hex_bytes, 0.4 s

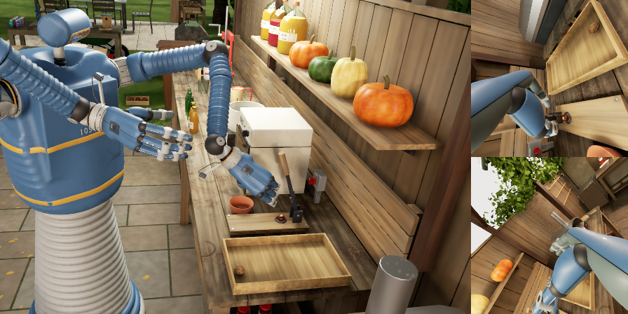R -154 499 1214, 89 15 42, 41 10 -91, 154, tips 26 -17 196, 37 167 199, 7 168 200, -22 168 194. L 182 863 1411, 46 75 48, -69 -4 72, 30, tips 27 -36 198, 27 -113 200, 11 -70 120, -18 -65 107. Camera 1018, 3 44 90, 100 -7 0

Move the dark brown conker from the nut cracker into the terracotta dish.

8008027FD800800800000800800800800800800800800800800800800845783B157D479589ACD5800800800800800800800800800800800800
